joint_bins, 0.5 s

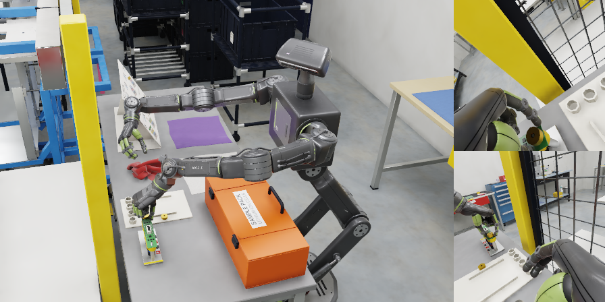R joints 76 17 -42 18 107 -84 -31, 637 -136 142, -39 64 -66, 79 60 12, 40, tips 15 19 125, 24 74 125, 7 74 125, -10 40 66, -22 39 59. L joints 103 29 -119 74 75 -46 58, 658 185 93, -1 -1 -100, -100 -3 1, 10, tips 2 -28 125, 29 -62 126, 6 -44 70, -10 -41 63, -22 -41 56. Torso joints 418. Base. Camera 758 1541 1257, -23 -80 -55, -97 25 3

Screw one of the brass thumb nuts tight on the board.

128 128 128 128 128 128 128 107 128 128 128 128 128 128 128 128 128 128 128 128 128 128 128 128 128 128 128 128 128 128 0 136 119 126 123 137 126 128 128 128 128 128 128 128 128 128 128 128 128 128
